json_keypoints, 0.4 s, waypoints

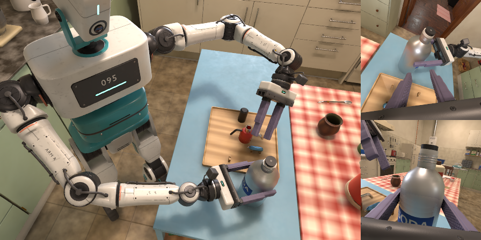R 581 275 949, 37 92 -11, 93 -37 0, 96. L 482 352 1019, 35 -65 -67, -44 -75 50, 47. Base. Camera 695 -150 1677, -50 38 -78, 60 80 0
{"right": {"points": [536.7, 164.1, 962.0, 527.1, 296.3, 949.0, 634.6, 253.5, 949.4]}, "left": {"points": [440.4, 430.4, 1100.2, 467.2, 327.0, 1036.1, 496.6, 377.4, 1002.4]}, "base": [0.0, 0.0, 0.000]}

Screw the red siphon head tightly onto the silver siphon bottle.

{"right": {"points": [536.2, 164.3, 962.3, 532.0, 294.7, 949.0, 630.0, 255.1, 949.5]}, "left": {"points": [407.2, 428.6, 1082.6, 430.0, 364.2, 979.0, 421.6, 423.9, 959.4]}, "base": [-0.7, 0.0, 0.000]}
